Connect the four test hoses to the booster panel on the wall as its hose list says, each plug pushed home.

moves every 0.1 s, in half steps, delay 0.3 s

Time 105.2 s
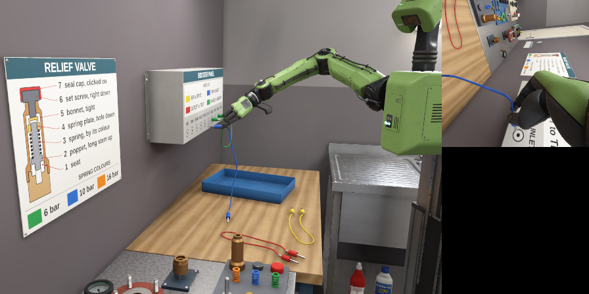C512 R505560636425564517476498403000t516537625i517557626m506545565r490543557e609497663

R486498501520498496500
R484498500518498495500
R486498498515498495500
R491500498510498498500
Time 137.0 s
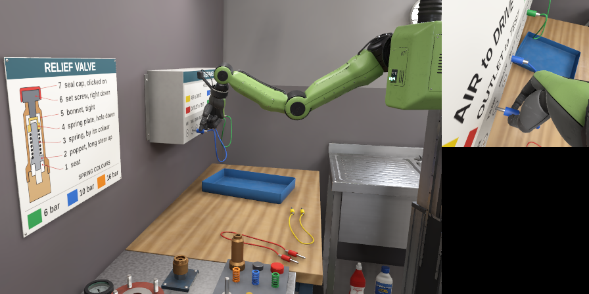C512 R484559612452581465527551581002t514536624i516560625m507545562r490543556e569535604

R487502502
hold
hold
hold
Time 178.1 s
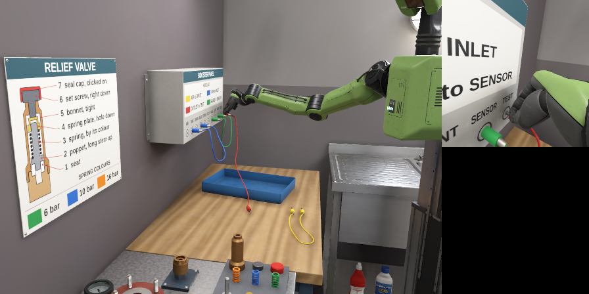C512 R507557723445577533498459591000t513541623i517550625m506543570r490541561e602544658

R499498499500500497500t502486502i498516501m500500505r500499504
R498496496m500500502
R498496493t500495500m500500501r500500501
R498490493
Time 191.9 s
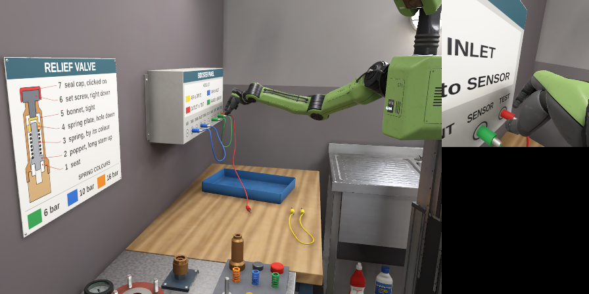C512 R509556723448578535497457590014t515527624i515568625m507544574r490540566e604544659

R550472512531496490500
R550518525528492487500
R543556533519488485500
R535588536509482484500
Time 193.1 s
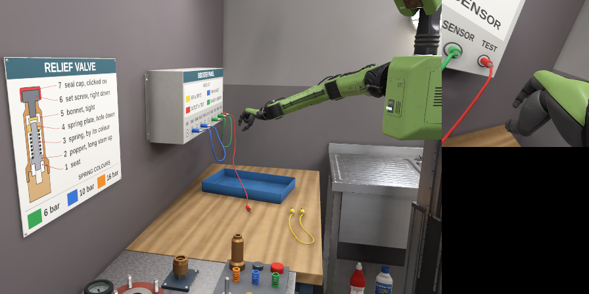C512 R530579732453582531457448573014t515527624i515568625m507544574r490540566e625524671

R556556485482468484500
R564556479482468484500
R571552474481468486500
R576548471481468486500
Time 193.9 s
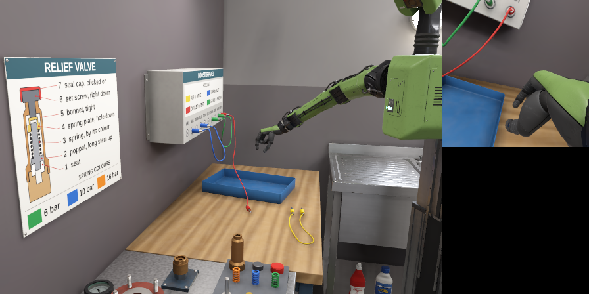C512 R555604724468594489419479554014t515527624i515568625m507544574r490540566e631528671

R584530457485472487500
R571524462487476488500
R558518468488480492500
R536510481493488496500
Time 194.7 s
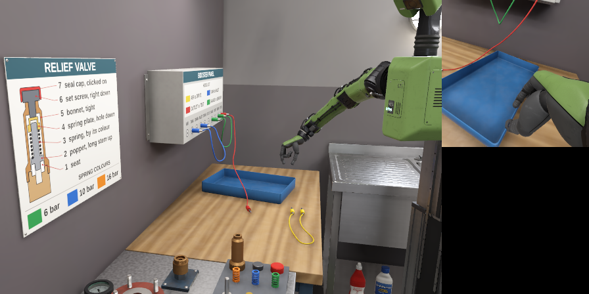C512 R584616710489592463403499526014t515526624i515568625m507544574r490540566e639532671

hold
hold
B500500505
B500500516
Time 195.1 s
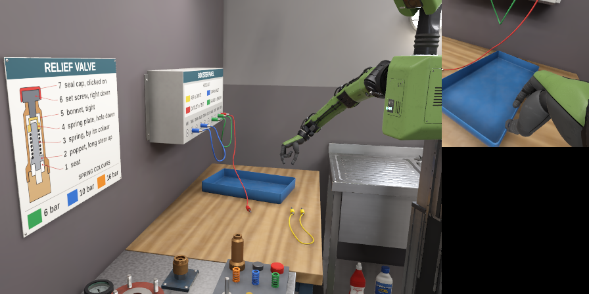C512 R584616710489593464403499526014t515526624i515568625m507544574r490540566e639531671

B500500531
R496498496 B500500544
B500500556
R496500496 B500500565
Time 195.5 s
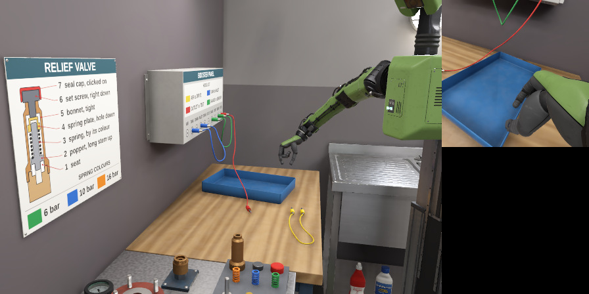C512 R580616708490592463403499523014t515526624i515568625m507544574r490540566e637531670

B500500573
R499500499 B500500577
B500500580
B500500579
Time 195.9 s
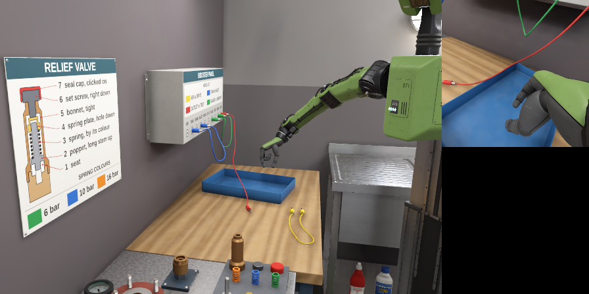C512 R554616692497592462400499507014t515526624i515568625m507544574r490540566e619531665

B500500576
B500500570
B500500563
B500500553
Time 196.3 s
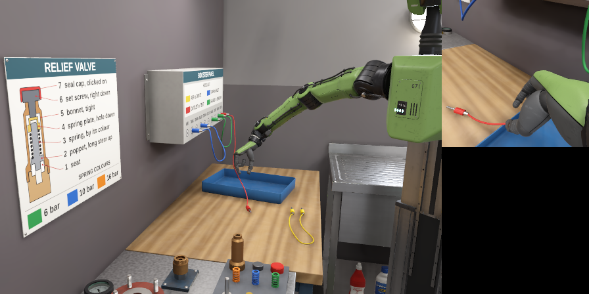C512 R524616664505593462401499484014t515526624i515568625m507544574r490540566e594531653

R501498501 B500500541
B500500528
R503500503 B500500514
R503500505
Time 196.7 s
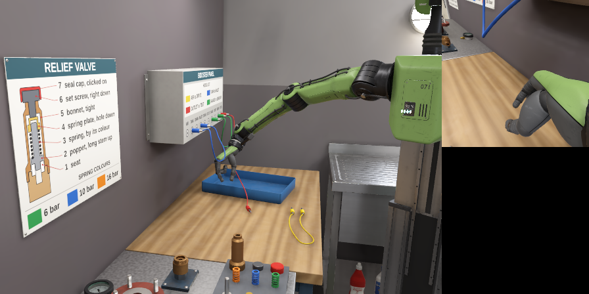C512 R507616638512593464405499468014t515526624i515568625m507544574r490540566e576531638

hold
hold
hold
hold
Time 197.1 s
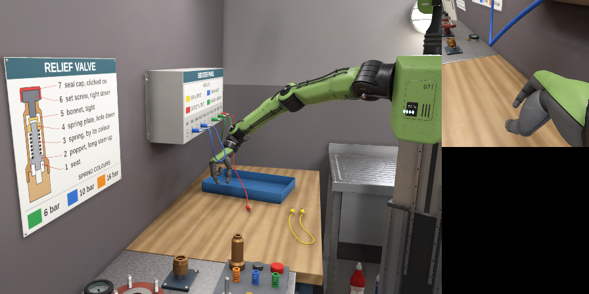C512 R504616633513593465407499464014t515526624i515568625m507544574r490540566e571531634

R520518504500504494500
R543538509496510489500
R562552512495514485500
R569556513496516483500
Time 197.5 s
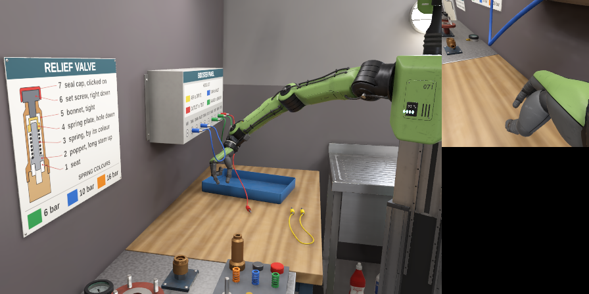C512 R504616633513593464407499464014t515526624i515568625m507544574r490540566e571531634

R570554511496516483500
R567550509498516485500
R557540508498514487500
R546530506498510490500
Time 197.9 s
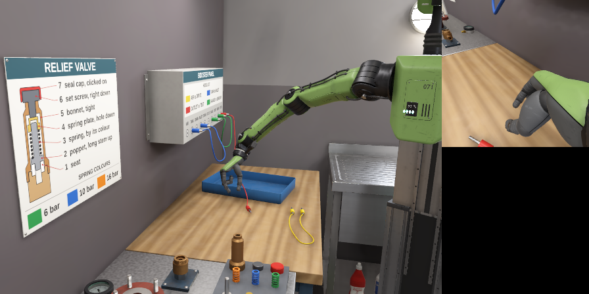C512 R517627636519590460404509474014t515526624i515568625m507544574r490540566e577535636

R527516503500506494500
hold
hold
hold
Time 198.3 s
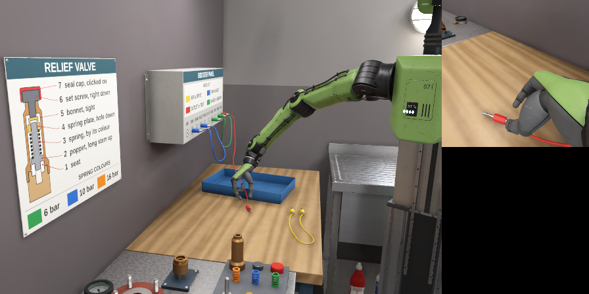C512 R528634637523587456403516482014t515526624i515568625m507544574r490540566e583537639

hold
R503510497499500507500
R505524494497500513500
R507532495495502517500
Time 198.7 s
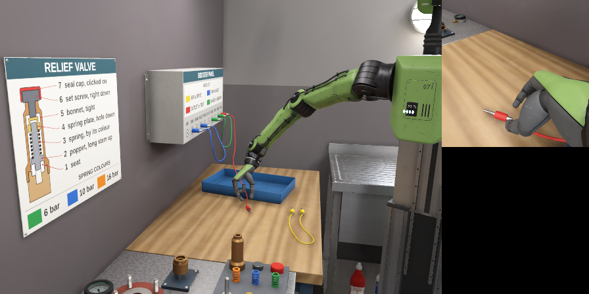C512 R528635637523587457403517483014t515526624i515568625m507544574r490540566e583537639

R505532494497502519500
R504526496498500514500
R503518497499500510500
R501510499500500506500
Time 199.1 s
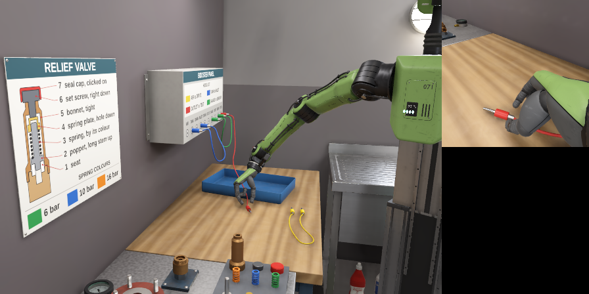C512 R529639636515588455402508483014t515526624i515568625m507544574r490540566e587543639

hold
hold
hold
Rt500504500i500496500
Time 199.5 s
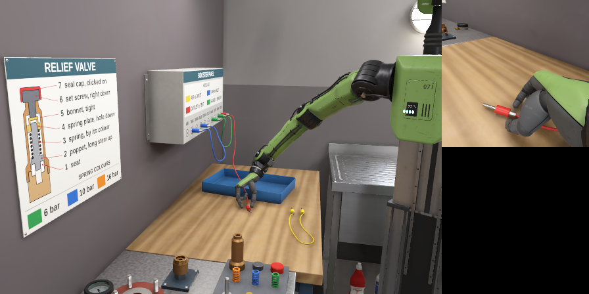C512 R529643635509589454401501483014t515526624i515567625m507544574r490540566e590549637

hold
Rt500504500i500495500
Rt500504500i500495500
Ri500495500
Rt499504500i500494500
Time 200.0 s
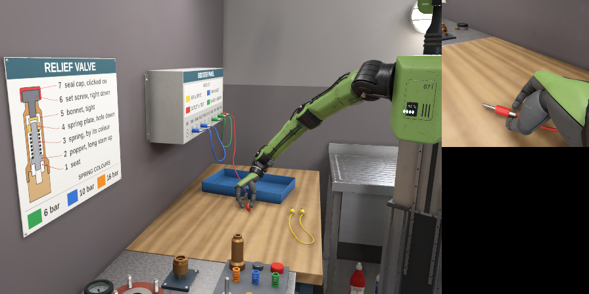C512 R529643635509589454401501483009t515530624i516565626m507544574r490540566e590549637

Rt500504500i501494500
Rt500504500i501493500
Rt500504500i501493499
Rt500502499i500496498
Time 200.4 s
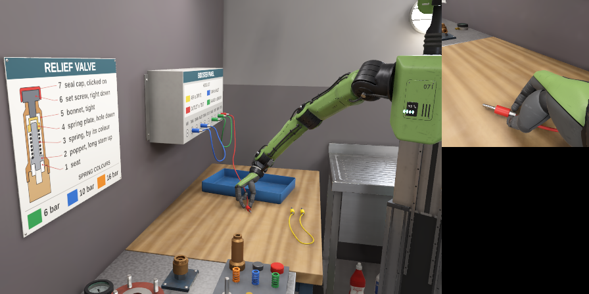C512 R529643635509589454401501483003t515534624i516559626m507544574r490540566e590549637

Rt500507498i501491497m500500499r500500498
Rt501512496i502487495m500500497r500500497
Rt501510497i502489496r500500497
Rt501511496i502489496m500500497r500500497
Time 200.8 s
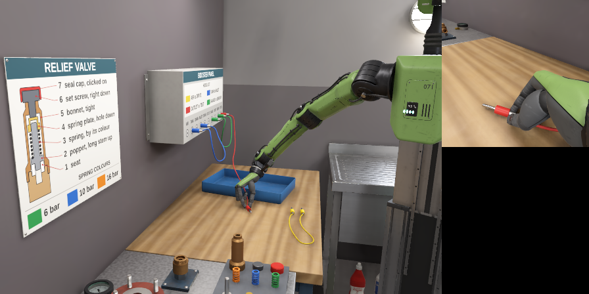C512 R529643635509589454401501483000t515536624i516556626m507544574r490540566e590549637

Rt500507498i501494498m500500497r500500497
Rt500506498m500500497r500500497
Rm500500497r500500497
Rm500500497r500501498
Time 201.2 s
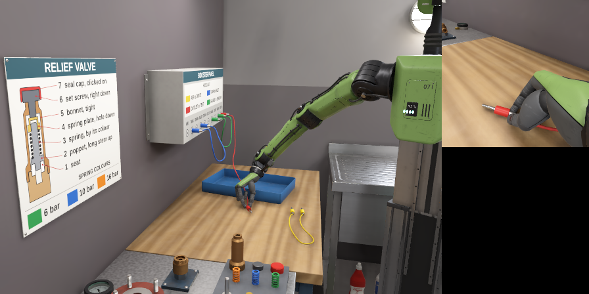C512 R529643635509589454401501483000t515536624i516555626m507544570r490540562e590549637

Rm500500497
Rr500502499
hold
hold
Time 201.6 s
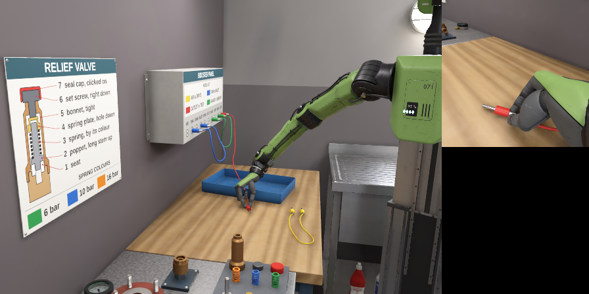C512 R529643635509589454401501483000t515536624i516555626m507544566r490541559e590549637

R505488497499500492500
R505472494500498479500
R487452499505500473500
R463442505511500475500t501507498
R434442508513502488500t501508497i501492497m500501499r500500499
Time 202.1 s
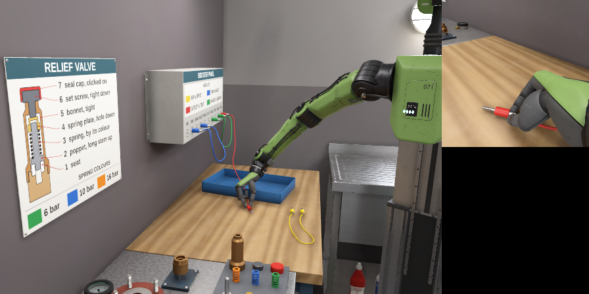C512 R530641635513588454402505483000t515536624i516555626m507544565r490542558e589548638

R417448509514502502500t501506498i501494498
R409454510514502515500
R407458511516502522500m500500501r500500501
R413464511516504525500
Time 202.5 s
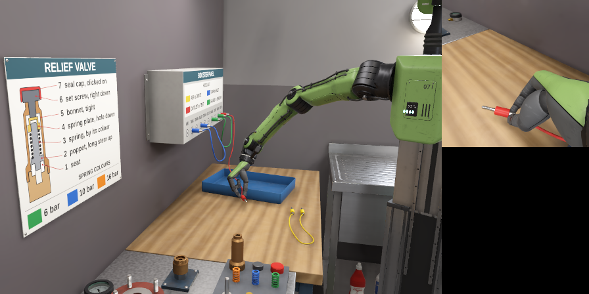C512 R521630636524589461403519485000t515536624i516555626m507545565r490542557e579534638

R420468509513506525500
R432472504513504522500t501507498i501493498
R448478505511504518500t501506498i501494498
R472488502506502511500
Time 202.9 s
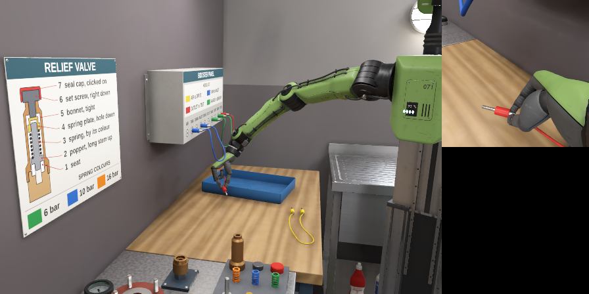C512 R502622639510595470401506488000t515536624i516555626m507545565r490542558e573531635

hold
R500500500
hold
hold
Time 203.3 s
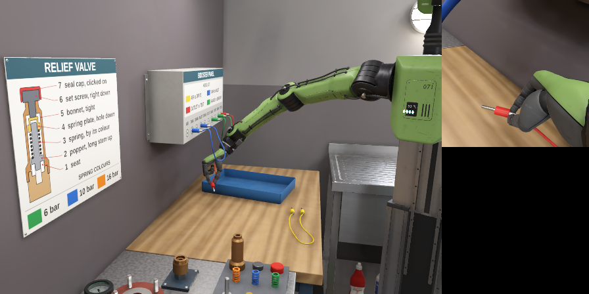C512 R493619640500597476401497490000t515536624i516555626m507545565r490542558e570531633

hold
B500500495
B500500482
R501500501 B500500464
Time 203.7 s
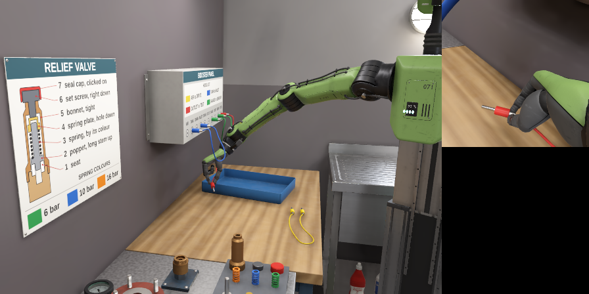C512 R493619640499597476401497490000t515536624i516555626m507545565r490542558e570531633

B500500448
R503500505 B500500437
B500500430
R501500501 B500500427
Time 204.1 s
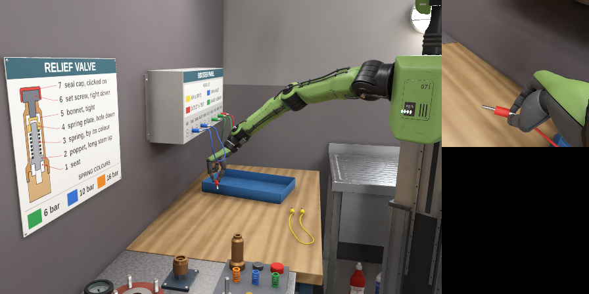C512 R499619651498597476400497497000t515536624i516555626m507545565r490542558e575531638

B500500429
B500500435
B500500446
B500500459
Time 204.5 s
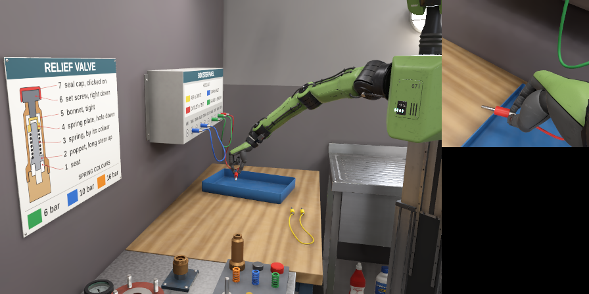C512 R523619682493597477402497517000t515536624i516555626m507545565r490542558e594531653

R497498497 B500500476
hold
R496498496
hold
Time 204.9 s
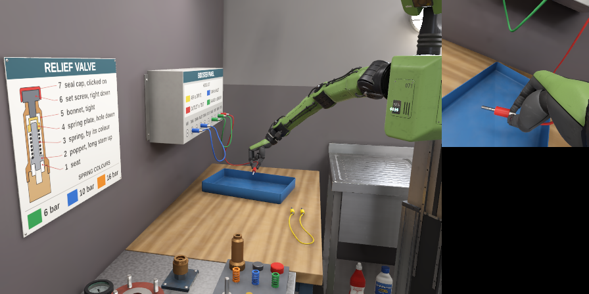C512 R544619701489597478405496531000t515536624i516555626m507545565r490542558e611531662

hold
R501500499
hold
hold
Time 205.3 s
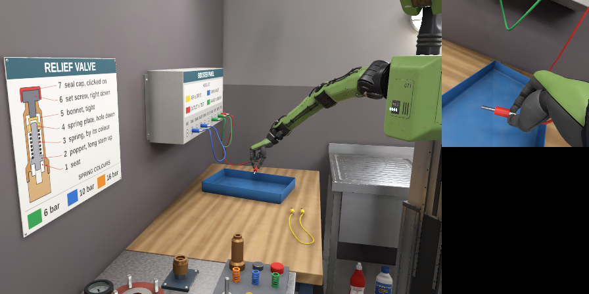C512 R544619701489597478405497532000t515536624i516555626m507545565r490542558e613531663

hold
hold
hold
R484506494501510501500
R465510485506520502500
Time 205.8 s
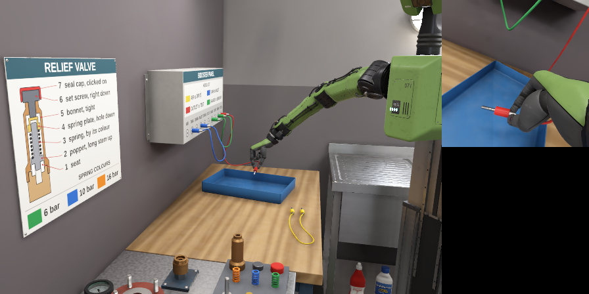C512 R544619701489597478405497531000t515536624i516555626m507545565r490542558e613531663

R449512476509528505500
R444510469510532506500
R445506462510534509500
R451500459512534511500
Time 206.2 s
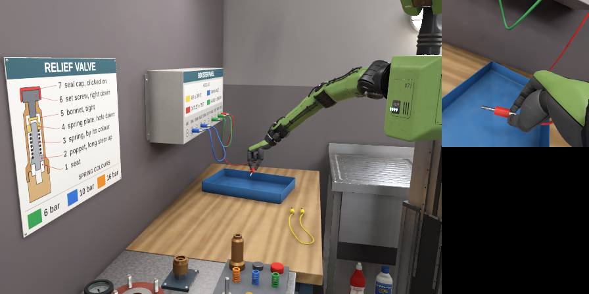C512 R540620699487597481408495540000t515536624i516555626m507545565r490542558e612530663

R458494454512534513500
R464486453512534513500t502508498i501493497
R471478451514534515500t502509498i501491497m500500499r500500499
R477470450514532515500t502511497i501490497m500500498r500500498
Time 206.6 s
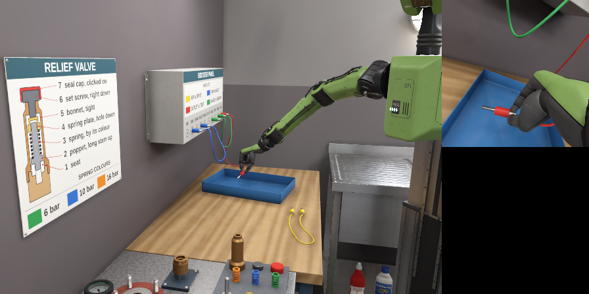C512 R529621692477597493421486560000t515536624i516555626m507545565r490542558e610529663

R484462449512532516500t502509497i502491497r500501498
R487456451511532518500t502510497i502490496
R490448454511532518500t501508498i501491497m500500499
R492440455510534516500t501510497i501490497
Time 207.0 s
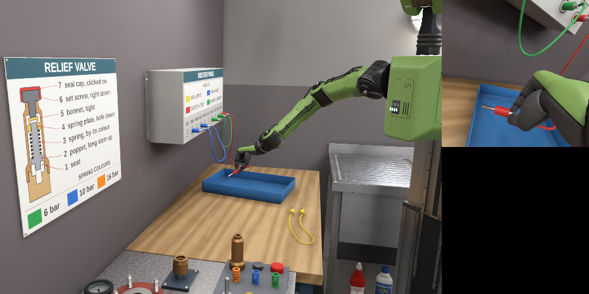C512 R522616682467594508439472574000t516536624i516555626m507545564r490542557e609529662

R490430460510534516500t502512496i502489496
R491424462508534515500t502513496i502487495
R490414469508534515500t502514495i502486494
R490408472505534515500t501514495i503485494
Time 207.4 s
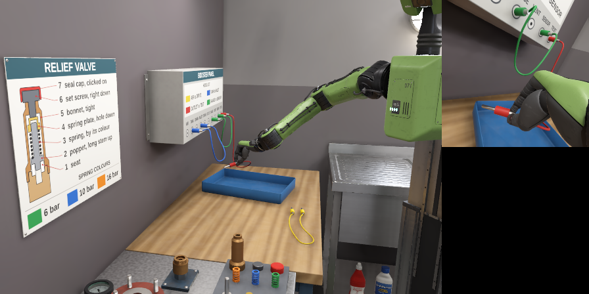C512 R520605673459588524462460584000t516536624i516555626m507545563r490543556e609534661

R490402478502536515500
R490398481498536514500
R492396485495536512500
R491398489492534512500
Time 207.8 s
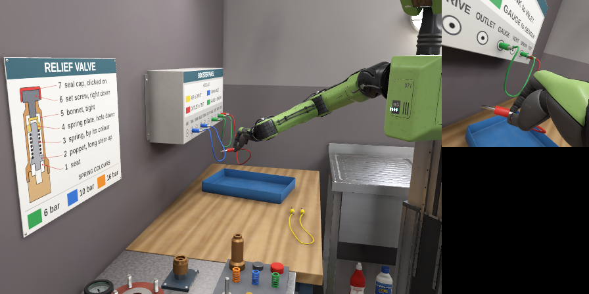C512 R518587667458583537488454588000t515536624i517554626m507545563r490543556e607540659

R487412494488528511500
R483432498485522508500
R472462505482514505500
R465486509485506505500
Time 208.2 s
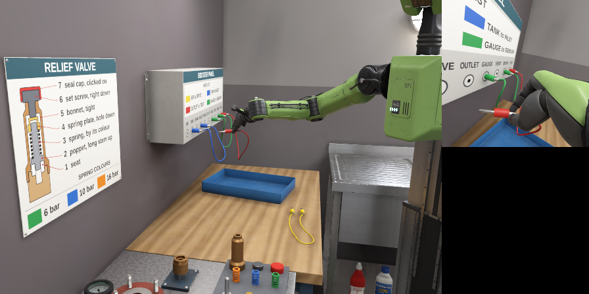C512 R515566664460581543514459590000t514537624i518554626m507545563r490543556e598545653

R474500509492500503500
Rt502511496i501487495
Rt502507498i500491497
Rt501506499i499493498m500500501
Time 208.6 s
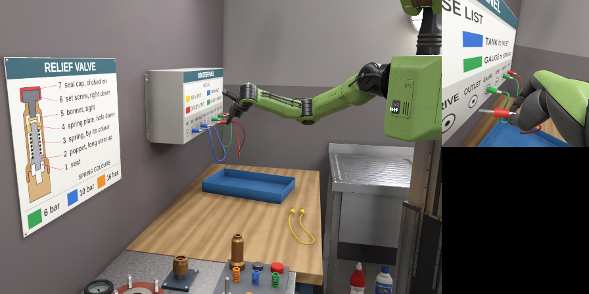C512 R509559664461584537523470593000t514537624i518554626m507545563r490543556e590547648

Rr500499501
Rt501507498m500500502
Rr500499501
hold
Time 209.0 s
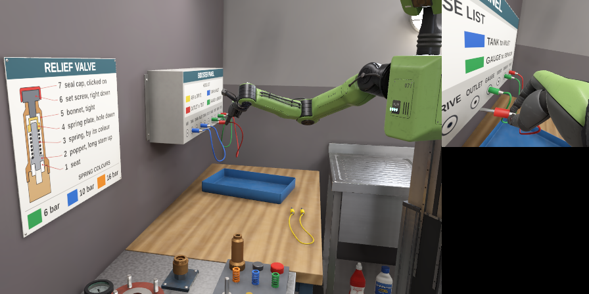C512 R509559665460584537523470593000t514536624i516555626m507545563r490543556e589547647

hold
hold
hold
hold
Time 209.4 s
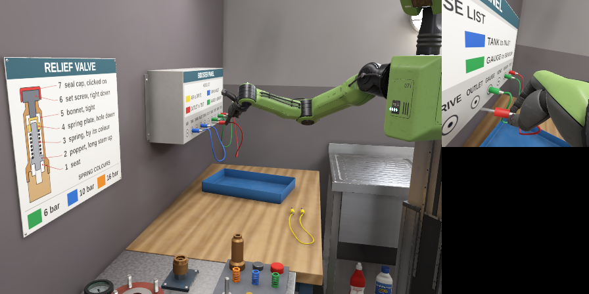C512 R509559665460584537523470593000t514536624i516555626m507545565r490542557e590547647

hold
hold
hold
hold
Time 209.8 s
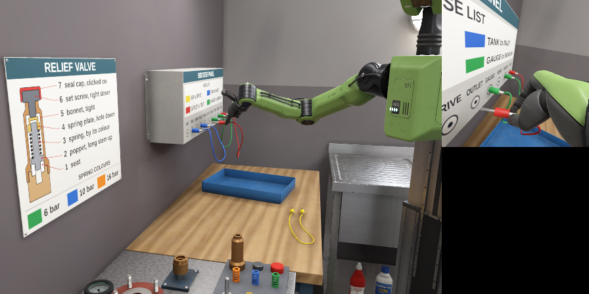C512 R509559665460584537523470593000t514536624i516555626m507545565r490542557e590547647

hold
R499498501496506502500t500507498r500500501
R497498503490512505500
R495498503489514506500
R495498503490514505500
R496498502490512505500
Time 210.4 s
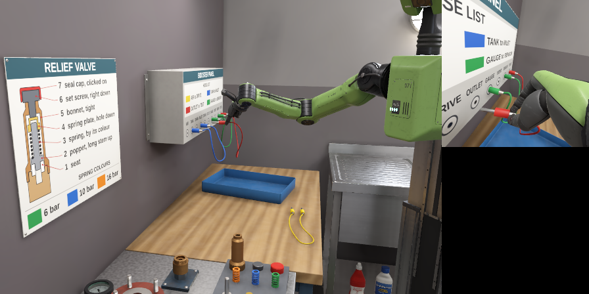C512 R509559665460584537524471593000t514536624i516555626m507545565r490542557e589547647

R499500501493508505500
R500500500
hold
R501498499500500500500
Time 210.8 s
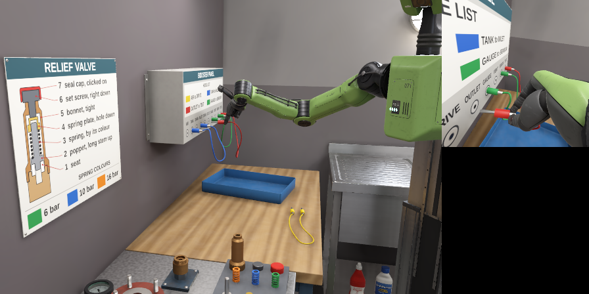C512 R508559665460585534534479592000t513536624i516555626m507545565r490542558e586548644

hold
R500498500499502501500
R497498500496506504500
R493498502492510506500
R490500502492508506500
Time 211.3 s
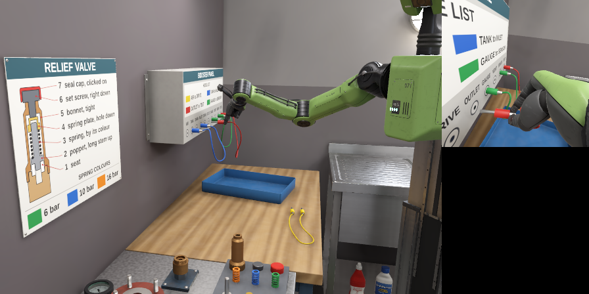C512 R508559665460585533535481592000t513536624i516555626m507545565r490542558e585548644

R490500502495504503500
R490498502496502502500
R489498504496500502500
R486498504496500502500
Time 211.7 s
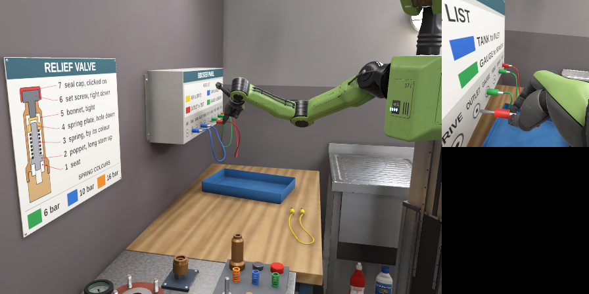C512 R506559666459585531541487590000t513536624i516555626m507545565r490542558e583548642

R487500502496500502500
Rt500506498i502492497
R499500499
R500498500
